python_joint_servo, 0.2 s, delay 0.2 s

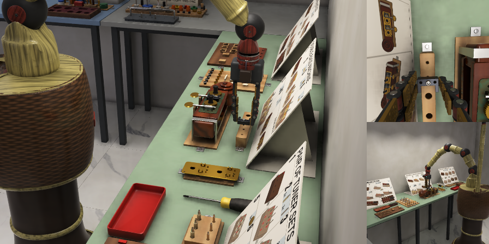R joints 17 33 32 73 0 42 97, 658 -191 86, 0 0 -100, -91 41 0, 39. Torso joints 264. Camera 243 -1487 779, 15 87 -47, 98 -17 0
arm.servo_j([0.297, 0.568, 0.555, 1.274, 0.002, 0.739, 1.698])
arm.gripper.move(0.039)
torso.move(0.264)

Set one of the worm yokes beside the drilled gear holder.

arm.servo_j([0.294, 0.590, 0.561, 1.264, 0.002, 0.724, 1.709])
arm.gripper.move(0.034)
